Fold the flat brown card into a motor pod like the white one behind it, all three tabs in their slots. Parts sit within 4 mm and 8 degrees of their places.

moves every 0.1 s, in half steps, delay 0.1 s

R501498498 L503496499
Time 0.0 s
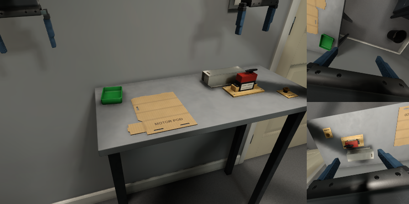C533 R590539423500600500406500465110e704505370 L420537378500600500406500465110e407502253

R498500495497506501500 L508498497500508500500
R492502488497518503500 L514502492500518500500
R481508476494530504500 L527510487500528500500
R467514462492536503489 L543516482500536500496
R454522453490538505500e472490511 L557524479500540500500e496510505
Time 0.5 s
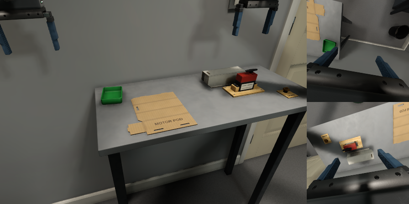C533 R587541420498600497402497479110e703505370 L424539377500600500402500479106e406503253

R443530448490540505471e467488513 L569532477500540500494e496510505
R441532448492540505500e466490515 L572534478500540500500e496512509
R439536447492538505480e466492517 L574538481500540500494e497514514
R440538449492538505500e463494518 L572542485500540500500e497514518
R439538451490538505482e462496520 L572544485501538498493e499514521
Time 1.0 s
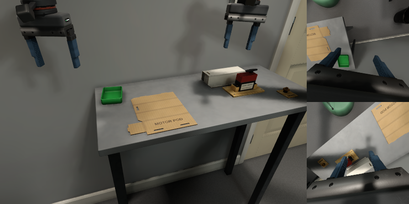C533 R570551406491599490402493518063e696501373 L443550372499600500402499519094e404507252

R439540453489538507500e461496519 L570544486501538498500
R440542456491540507481e461494517 L570544486500540500494
R439546453492540505500e459494519 L571548488500540500500
R442544456492538505484e457496518 L568550490498538499494
R440548456492540505500e454496519 L568552490498540499500
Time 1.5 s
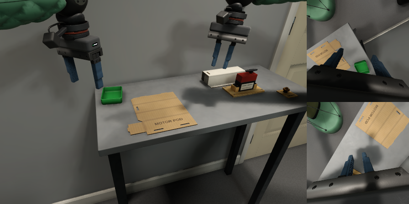C533 R554563394483598486415492552008e687498376 L461563369500600500415500552075e403509256

R442548461492540505492e454496519 L563552492500540500500
R441552458491540507500e450496519 L563556492501540498500
R444554462491538507500e449496517 L559558490501540498500
R446558462490540505500 L559560492500540500500
R449558466490540505500 L556562493500540500500
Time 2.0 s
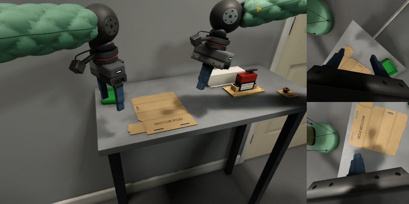C533 R538577384474595486439494579000e675495378 L476578367500600500438500579075e404513264

R458556469491540507500 L547558494500540500500
R468548477491538507500e460492508 L534550494500540500500e502522533
R480534484492536505500e469488503 L523536496500536500500e503518527
R489520489494532504500 L514522497500532500500e499516519
R498510495497522503500 L509510499501522498500
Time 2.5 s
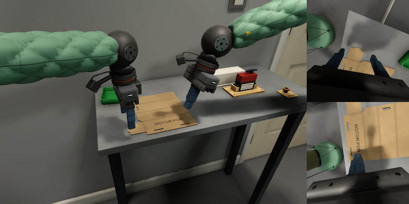C533 R530589379465593489468499595000e667491379 L484590366500600500468500595075e404518270

R501504496
R503498499 L503498499
R503498499500500500500
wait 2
R503496499
R505494498 L505492498
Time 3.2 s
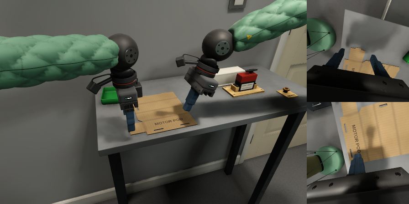C533 R530590379464593490472500596000e667490378 L484591366501600500472500596075e404518270

hold
hold
hold
R500516500 L498514499499500502495
R500534500 L496530500
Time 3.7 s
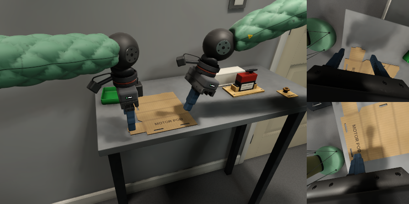C533 R530590379464593490472500596000e667491378 L484591366500600500472500596070e404519271

R500542500 L497540501
R500536500499500502500 L500534500502502501500e499516515
R503526499 L501524496e503510514
R503512499 L503510497
R503504499
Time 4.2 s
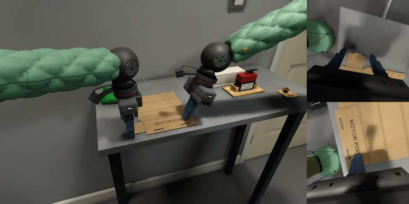C533 R530598379464593489472500596000e665494381 L484600366500600500473500596070e403521272

hold
hold
L502498501500500500477
hold
L503498499
hold
